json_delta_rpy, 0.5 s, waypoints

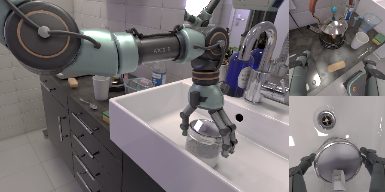R 547 -513 851, 3 -17 -98, -4 -98 17, 109, tips 0 -61 145, 12 65 145, -12 65 145. L 525 253 915, 51 -42 -75, -56 -83 8, 126, tips 0 75 145, 12 -74 147, -12 -74 147. Camera 138 -742 1156, 60 69 -41, 77 -63 7

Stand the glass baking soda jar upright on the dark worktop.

{"right": {"position": {"x": 0.8, "y": 0.5, "z": 2.8}, "rotation": {"roll": -15.0, "pitch": 12.6, "yaw": 41.8}, "thumb": {"thumb_x": 0.0, "thumb_y": -2.0, "thumb_z": 0.4}, "index": {"index_x": 0.0, "index_y": -2.8, "index_z": 1.4}, "middle": {"middle_x": 0.0, "middle_y": -2.7, "middle_z": 1.4}}, "left": {"position": {"x": 0.3, "y": -0.2, "z": -1.2}}}
